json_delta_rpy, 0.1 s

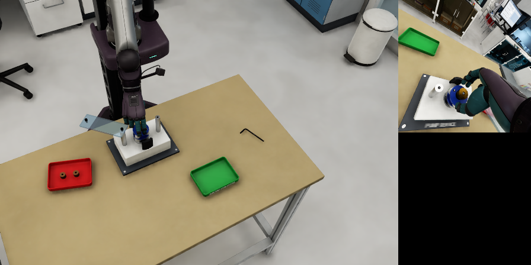R 512 -95 141, 0 1 -100, 96 -26 0, 48, tips 15 15 125, 24 78 125, 7 79 125, -10 41 66, -22 40 59. Base. Camera 1347 -325 1255, -52 29 -80, 43 90 5

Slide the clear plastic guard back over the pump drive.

{"arm": {"position": {"x": -2.7, "y": -4.7, "z": 5.3}, "rotation": {"roll": -0.1, "pitch": 0.5, "yaw": 4.0}, "grip": 0.77}}
